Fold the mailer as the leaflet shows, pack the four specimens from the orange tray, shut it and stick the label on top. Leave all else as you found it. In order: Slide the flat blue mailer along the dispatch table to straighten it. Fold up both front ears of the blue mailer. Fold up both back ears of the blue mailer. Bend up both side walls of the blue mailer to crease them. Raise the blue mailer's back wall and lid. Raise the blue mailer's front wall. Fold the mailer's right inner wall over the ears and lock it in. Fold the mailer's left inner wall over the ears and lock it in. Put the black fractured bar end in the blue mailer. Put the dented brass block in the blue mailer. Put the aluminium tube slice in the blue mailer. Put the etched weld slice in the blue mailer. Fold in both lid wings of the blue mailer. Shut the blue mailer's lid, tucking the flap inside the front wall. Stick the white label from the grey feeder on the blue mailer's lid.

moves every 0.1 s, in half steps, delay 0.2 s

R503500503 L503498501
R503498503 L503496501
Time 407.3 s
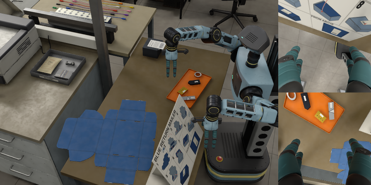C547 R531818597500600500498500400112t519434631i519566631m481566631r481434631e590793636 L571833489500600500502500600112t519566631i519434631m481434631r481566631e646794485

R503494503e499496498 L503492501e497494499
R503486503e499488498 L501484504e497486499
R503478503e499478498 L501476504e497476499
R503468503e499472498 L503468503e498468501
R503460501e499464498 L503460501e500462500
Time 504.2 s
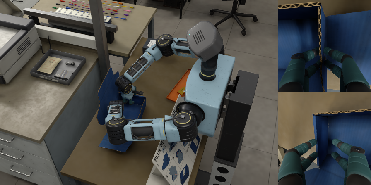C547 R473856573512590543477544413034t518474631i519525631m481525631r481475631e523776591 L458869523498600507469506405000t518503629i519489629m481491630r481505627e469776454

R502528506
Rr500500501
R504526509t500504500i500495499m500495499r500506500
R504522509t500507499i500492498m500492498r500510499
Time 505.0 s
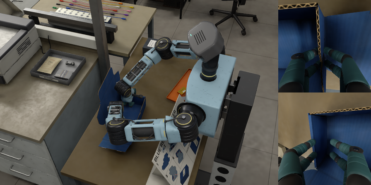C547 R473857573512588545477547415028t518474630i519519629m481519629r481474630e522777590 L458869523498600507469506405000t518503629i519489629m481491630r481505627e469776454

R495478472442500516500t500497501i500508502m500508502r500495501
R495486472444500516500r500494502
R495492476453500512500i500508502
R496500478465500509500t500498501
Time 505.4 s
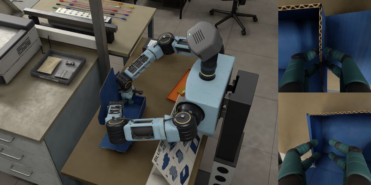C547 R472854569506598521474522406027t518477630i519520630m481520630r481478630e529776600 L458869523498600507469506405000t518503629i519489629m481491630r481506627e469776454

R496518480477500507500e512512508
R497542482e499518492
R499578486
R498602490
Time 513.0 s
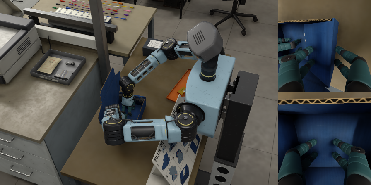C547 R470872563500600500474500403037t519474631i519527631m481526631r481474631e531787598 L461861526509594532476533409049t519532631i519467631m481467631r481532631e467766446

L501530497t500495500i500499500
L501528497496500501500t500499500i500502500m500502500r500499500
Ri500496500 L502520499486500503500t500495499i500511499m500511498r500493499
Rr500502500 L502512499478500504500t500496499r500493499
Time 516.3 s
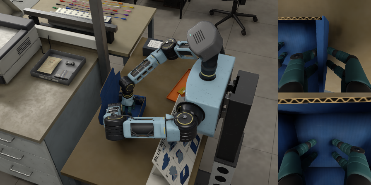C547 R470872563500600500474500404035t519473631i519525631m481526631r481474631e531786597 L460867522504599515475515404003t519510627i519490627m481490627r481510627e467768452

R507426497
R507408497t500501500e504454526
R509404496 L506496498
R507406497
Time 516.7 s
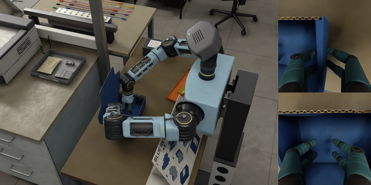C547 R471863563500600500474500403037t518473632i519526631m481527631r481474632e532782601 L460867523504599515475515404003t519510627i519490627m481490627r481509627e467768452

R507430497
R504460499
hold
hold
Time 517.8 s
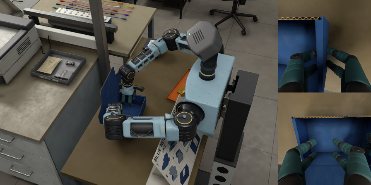C547 R472850563500600500474500403036t518474632i519526632m481527632r481474632e533776604 L460866522504599515475515404003t519510627i519490627m481490627r481509627e467768452

hold
hold
B500496500
B501489501
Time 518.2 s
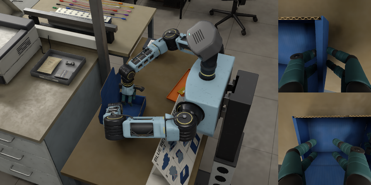C547 R472850563500600500474500403036t518474632i519526632m481527632r481474632e533776604 L460866522504599515475515404003t519510627i519490627m481490627r481509627e467768452

B501480502
B501471503
B502463503
L504498505500500500500 B503455504
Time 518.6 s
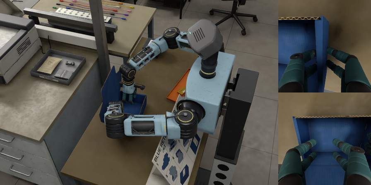C547 R474850569500600501474501403036t518474632i519526632m481527632r481474632e536776612 L462866528504599515476516404003t519509627i519490627m481490627r481509627e470768459

B503449504
B503444505
B504440505
B504436506
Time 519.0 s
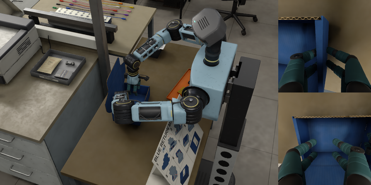C547 R481850592500600501476501403036t518474632i519526632m481527632r481474632e541776631 L470866551504599515477515404003t519509627i519490627m481490627r481509627e477768478

B504434506
B503434506
B503435506
B504437506
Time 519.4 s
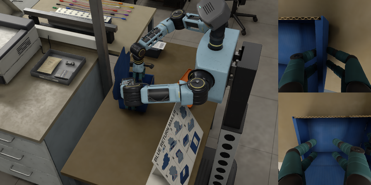C547 R487850614500600500477500403036t518474632i519526632m481527632r481474632e547776658 L477866573504599515479515403003t519509627i519490627m481490627r481509627e487768503

B504441505
B503445504
B503451504
B503457504
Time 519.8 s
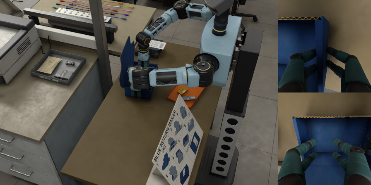C547 R494850638500600500479500402036t518474632i519526632m481527632r481474632e553776682 L484866597503599515480515403003t519509627i519490627m481490627r481509627e495768527

B502465503
B501473503
B501482502
B501491501
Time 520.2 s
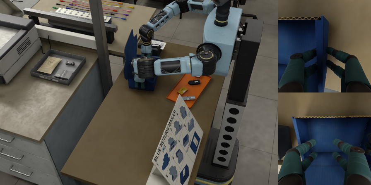C547 R497850653500600500480500402036t518474632i519526632m481527632r481474632e556776697 L489866611503599515481515403003t519509627i519490627m481490627r481509627e500768541

hold
hold
hold
hold
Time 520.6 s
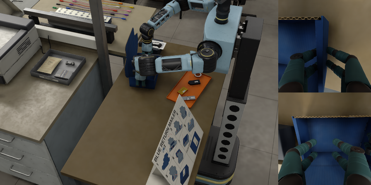C547 R498850654500600500480500402036t518474632i519526632m481527632r481474632e557776699 L489866613503599515481515403003t519509627i519490627m481490627r481509627e500768543

hold
R533484506500502500500 L517498493500502500500
R563470512500504500500 L530498484500504500500
R586464518500504500500 L541498478
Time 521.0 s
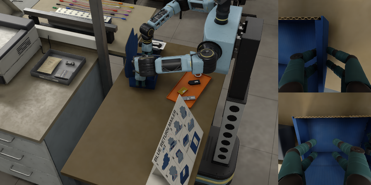C547 R499849654500600500480500402036t518474632i519526632m481527632r481474632e557775700 L489866613503599515481515403003t519509627i519490627m481490627r481509627e500768543

R597468522500504500500 L543498479500506500500
R598476526500504500500 L541498479
R596484531499506498500 L538500481500506500500
R596490535 L536500482e502508478
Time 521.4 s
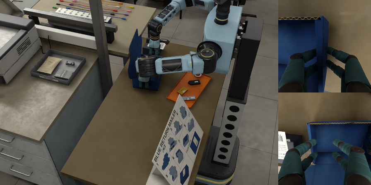C547 R513844658499600501477500403036t518474632i519526632m481527632r481474632e568773710 L496866609503599515478515404003t519509627i519490627m481490627r481509627e500766540

R595492538499504498500 L534500482500504500500e503512475
R596494542501504497500 L534500482500504500500
R592496541501504497500 L530500484502504499500
R566498532 L522500489502504499500
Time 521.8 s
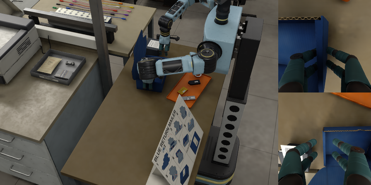C547 R529842664499600500475500403036t518474632i519526632m481527632r481474632e582771717 L501867606504599514476515404003t519509627i519490627m481490627r481509627e501767536

R536500516
hold
hold
Lt500486492i500521488m500523486
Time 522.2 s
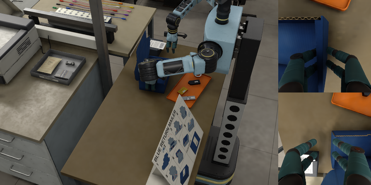C547 R537842668500600500474500404036t518474632i519526632m481527632r481474632e590770720 L504867605504599515475515404003t519509627i519490627m481490627r481509627e501767534

hold
R504498499
L502498499498500501500t500489494i500516492m500518490r500481489
L500500500493500503500t500496499i500506498m500506498r500493497
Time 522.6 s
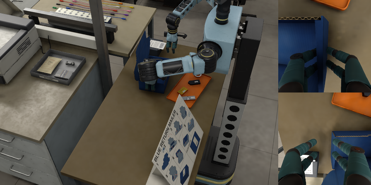C547 R537842668500600501474501404036t518474632i519526632m481527632r481474632e590770720 L504867605504599515475516405003t519509627i519490627m481490627r481509627e501767534

L501502502486500503500t500501500i500499500m500499500r500501500
L501502504483500505500t500503500i500497500m500497500r500503500
L500502506481500505500t500505500i500495500m500495500r500505500
L500502506479502506500t500512502i500489502m500489502r500512502
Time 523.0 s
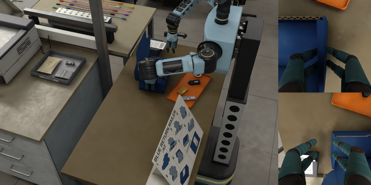C547 R537842668500600501474501404036t518474632i519526632m481527632r481474632e590770720 L504867605503600509474509404007t519511627i519488628m481488628r481511628e500767538

L500496506479502506500t500513503i500488503m500488503r500515503
L501472504479502506500t500510503r500511503
L503444503479500506500
L504430505473500508500e501456547
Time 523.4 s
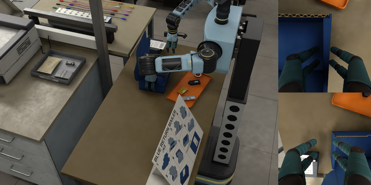C547 R537842668500600501474501404036t518474632i519526632m481527632r481474632e590770720 L503865606499600495473495404032t519525630i519476630m481476630r481525630e500767546

L504432509467500509500
L506452515463500510500i500499500
L507472523461500509500
L511490532461500511500
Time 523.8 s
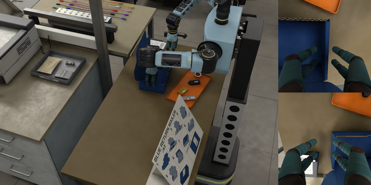C547 R537842668500600501474501404036t518474632i519526632m481527632r481474632e590770720 L504855607494598479474478406034t519525631i519475631m481475631r481525631e501760554

L513500538463500510500
L512502530475500508500
Lt500501500
hold
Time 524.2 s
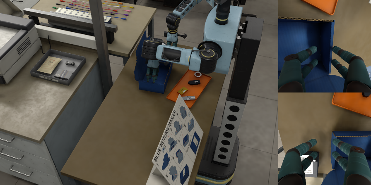C547 R537842668500600501474501404036t518474632i519526632m481527632r481474632e590770720 L505854613489591459476458413035t519525631i519474631m481475631r481525631e506763570

hold
hold
hold
hold
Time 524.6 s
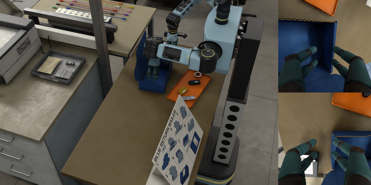C547 R537842668500600501474501404036t518474632i519526632m481527632r481474632e590770720 L505854613488590458476456413036t519526631i519474631m481475631r481525631e507764572

hold
L500498496
hold
hold
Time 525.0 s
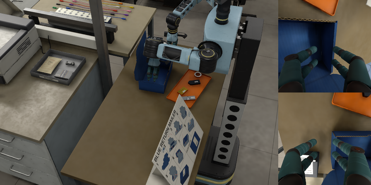C547 R537842668500600500474500404036t518474632i519526632m481527632r481474632e590770720 L505854613488590458476456413036t519526631i519474631m481475631r481525631e507764572

L501500497
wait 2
L501510497
L500520496
L500528494
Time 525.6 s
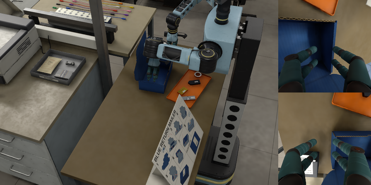C547 R537842668500600501474501404036t518474632i519526632m481527632r481474632e590770720 L505855613488590458476456413036t519526631i519474631m481475631r481525631e507764572

L500530494
L500526494500500500500
Lt500496500i500504500m500504500r500495500
L500522494t500491499i500508498m500508498r500488498
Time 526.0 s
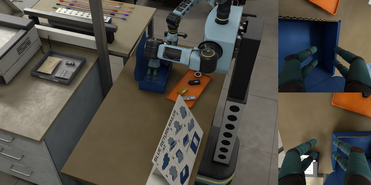C547 R538842668500600501474500404036t518474632i519526632m481527632r481474632e590770720 L505858613488589456477454414041t519531631i519474631m481475631r481531631e508766573

L500516494
L500496496
L503478501507500497500e492476486
L507470508517500495500t500493499i500502500m500502500r500489499e487468477
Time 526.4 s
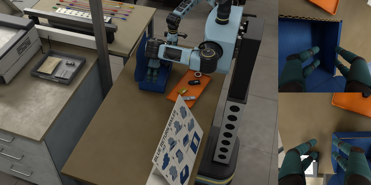C547 R538842668500600501474501404036t518474632i519526632m481527632r481474632e590770720 L505857613488589455477454415030t519528630i519481629m481482629r481528630e508767573

L513468516529500493500t500494499i500503499m500503499r500491498
L518472523535500491500t500504501i500492502m500491502r500506502
L520476524539500489500m500491502
L518480525539500489500
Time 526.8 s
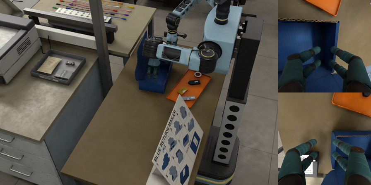C547 R537842668500600501474501404036t518474632i519526632m481527632r481474632e590770720 L507853616491594467475466409022t519520630i519483629m481483629r481517629e505762568

L516482524537500490500
L511486517528498493500
hold
hold
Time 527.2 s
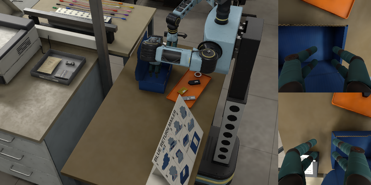C547 R537842668500600500474500404036t518474632i519526632m481527632r481474632e590770720 L510850620497599487474487404035t519526631i519475631m481475631r481525631e502760560

hold
hold
hold
R501496497e496490500 L501496497
R501484497e496480500 L503486497e499484503
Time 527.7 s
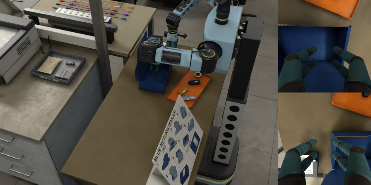C547 R537842668500600500474501404036t518474632i519526632m481527632r481474632e590770720 L510850621497599490474489404035t519526631i519475631m481475631r481526631e502760559

R501468497e498466501 L503470497e501468504
R501452497e500454500 L501452497e501454502
R501438497e500444500 L501436497e500444500
R501434497e500440500 L501432497e500440500
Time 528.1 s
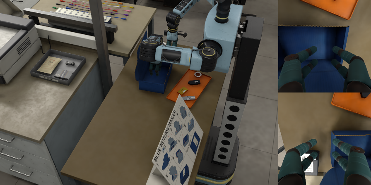C547 R537838668500600500474500404036t518474632i519526632m481527632r481474632e590765720 L510846621497599490474489404035t519526631i519475631m481475631r481526631e502755559

R501434497e500440500 L501434497e500440500
R501438497e500440500 L501440497e501442502
R501440497e500440500 L501440497e501442502
R501440497e500442500 L501442497e501444502
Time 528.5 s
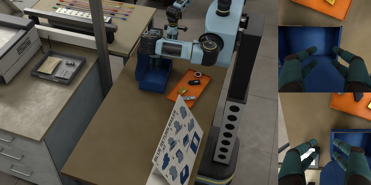C547 R537827668500600500474500404036t518474632i519526632m481527632r481474632e590755720 L510834621497599490474489404035t519526631i519475631m481475631r481526631e502745559

R501440497e500442500 L501440497e501444502
R501446497e498444501 L501446497e501446502
R501458497e497450499 L501458497e501454504
Re496466500
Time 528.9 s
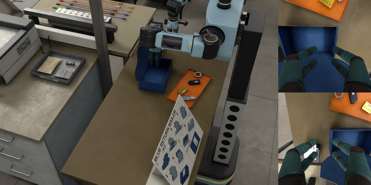C547 R537817668500600500474500404036t518474632i519526632m481527632r481474632e590745720 L510824621497599490474489404035t519526631i519475631m481475631r481526631e502735559

hold
hold
hold
hold
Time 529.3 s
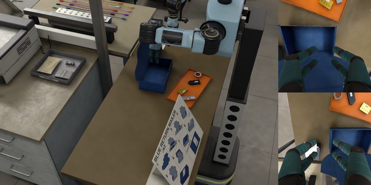C547 R537814668500600500474501404036t518474632i519526632m481527632r481474632e590741720 L510822621497599490474489404035t519526631i519475631m481475631r481526631e502732559

R523530461500492500500t500496500i500503500m500503500r500497500 L490502463513502499500
R545564424500482500500t500493500i500507500m500506500r500493500 L477506430525504499500
R563588393500474500500 L466510402534504499500
R566594384500472500500 L463512394539504500500e501496345
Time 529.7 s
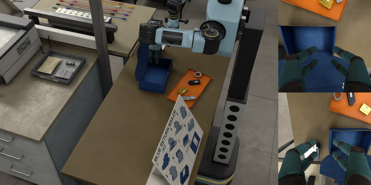C547 R540819664500600500477500403041t518471632i519528632m481528632r481472632e587743719 L508822617497600495473495404035t519526631i519474631m481475631r481526631e501731552

R570596382498472501500 L465512394539502500500e517496341
R569598385498472501500 L466512397538502498500e535514338
R572598388498472501500 L467512399536502499500
R570598389498472501500 L467514399537504501500
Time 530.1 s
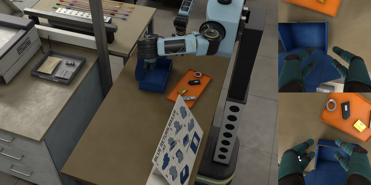C547 R551836644500600501494501400049t518467632i519533631m481532631r481467632e577756711 L501824600498598518472517406035t519526631i519474631m481475631r481526631e502731524

R569596387498472501500 L465512400537504501500e582536360
R565592393498474501500 L466514402534502499500e586536380
R547564423498482501500 L476510428524500501500e565526421
R527532459 L486506460513500501500e533508463
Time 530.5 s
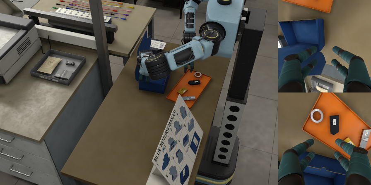C547 R563854623500600501512501401050t518467632i519533631m481532631r481467632e568772696 L494827582500591541470539413035t519526631i519474631m481474631r481526631e515736500

R511510489498496501500
hold
hold
hold
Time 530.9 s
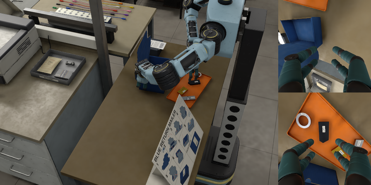C547 R565857620500600500514500401050t518467632i519533631m481532631r481467632e568775691 L493828579500590544470542415035t519526631i519474631m481474631r481526631e519737495

R520524503t500503499i500496499m500496499r500504499
R537546507t500508498i500488497m500488497r500512497
R543560511t500504499i500495499m500494499r500505499
R535556512t501500500i500500501m500501500r500500501
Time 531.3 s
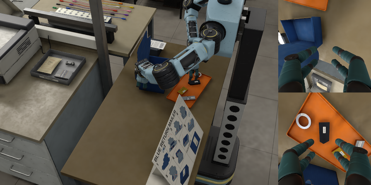C547 R568861620500600500514500401039t518472630i519527630m481527630r481473630e569777691 L493828579500590544470542415035t519526631i519474631m481474631r481526631e519737495

R523548508t500497501i500504501r500496501
R512540504
R504532500
R502524499
